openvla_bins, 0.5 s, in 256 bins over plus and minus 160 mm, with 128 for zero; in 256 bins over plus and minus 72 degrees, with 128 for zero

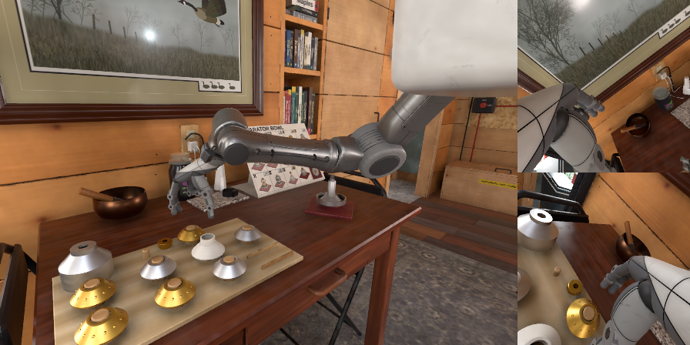R -166 97 643, 2 97 25, -92 -8 38, 85, tips 10 1 134, 26 101 135, 7 101 135, -11 43 71. L -290 -385 482, 0 97 25, 62 20 -76, 104, tips 9 10 133, 25 -112 135, 7 -113 135, -11 -113 131. Camera 351, 0 -97 -25

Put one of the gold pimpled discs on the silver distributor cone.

123 142 129 128 128 128 208 128 128 128 128 128 128 128 128 128 128 128 128 128 128 128 128 128 128 255 128 128 128 128 128 128 128 128 128 128 128 128
